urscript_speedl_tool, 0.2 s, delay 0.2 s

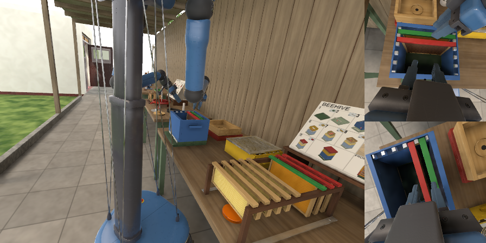R 133 261 1268, -9 91 40, 98 0 22, 28. L -9 216 1262, 63 77 15, 23 0 -97, 36. Base. Camera 1227, 3 29 96, 100 -9 0

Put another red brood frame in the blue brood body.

speedl(in_tool([-0.144, 0.177, -0.150, -0.50, 0.03, 1.11]), a=5) # right
rq_move(178) # right
speedl(in_tool([-0.001, 0.004, -0.014, 0.10, 0.01, -0.11]), a=5) # left
rq_move(158) # left
set_base([0.000, 0.000, 0.00])
